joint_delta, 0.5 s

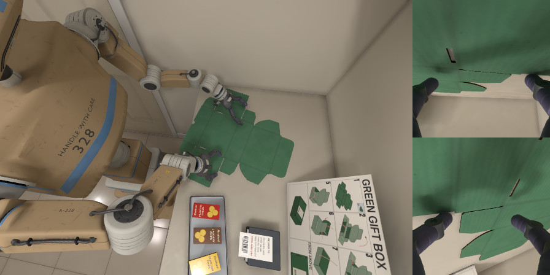R joints 85 -2 -125 80 -32 -28 90, 472 10 872, 49 29 -82, 9 92 38, 71, tips 0 -43 146, 0 44 147. L joints 17 9 5 78 -27 -43 -72, 570 296 859, 73 -16 -66, 14 99 -8, 105, tips 0 61 146, 0 -60 147. Torso joints 579. Base. Camera 486 -216 1670, -9 40 -91, 99 14 -4

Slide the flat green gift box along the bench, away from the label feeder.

R496542514566527514425504t500496500i500500500 L350493524703518423556501t500501500i500500500 B500500500
